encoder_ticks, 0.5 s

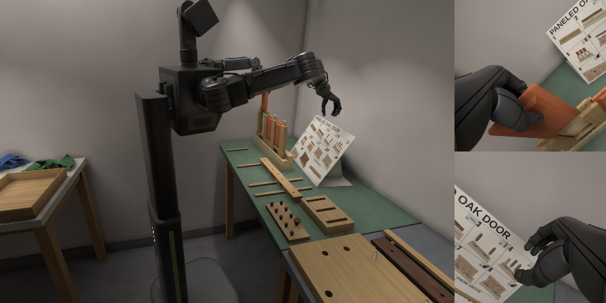R joints 107 17 -119 62 79 -63 75, 704 -139 352, 1 0 -100, 92 -40 1, 30, tips 12 18 105, 18 60 105, 4 61 105, -10 61 102, -23 63 92. L joints 101 46 -98 61 99 -59 -7, 677 328 387, -2 4 -100, -94 35 4, 8, tips 13 -26 104, 18 -47 106, 4 -47 106, -11 -45 102, -23 -43 92. Torso joints 925. Base. Camera -272 -905 640, 44 81 -39, 88 -48 0
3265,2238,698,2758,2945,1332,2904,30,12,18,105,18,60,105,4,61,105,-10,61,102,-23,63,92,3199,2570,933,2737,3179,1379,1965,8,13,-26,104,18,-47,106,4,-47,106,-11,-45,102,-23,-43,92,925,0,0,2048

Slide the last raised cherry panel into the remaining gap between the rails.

3265,2238,698,2758,2945,1332,2904,31,12,17,105,18,60,105,4,61,105,-10,61,102,-23,63,92,3187,2584,932,2760,3167,1405,1972,0,11,-43,98,17,-36,102,4,-45,104,-11,-43,101,-21,-42,91,925,0,0,2048
